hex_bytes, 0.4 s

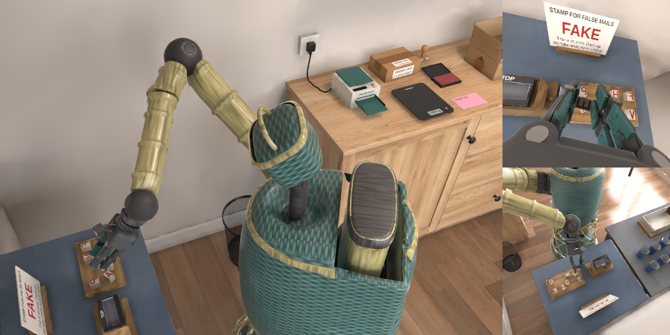R -417 1189 873, -59 80 -14, -23 0 97, 27. Camera 1324, 0 69 72, 100 -1 0

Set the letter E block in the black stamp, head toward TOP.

8196BF7C5A277FC51AFFF
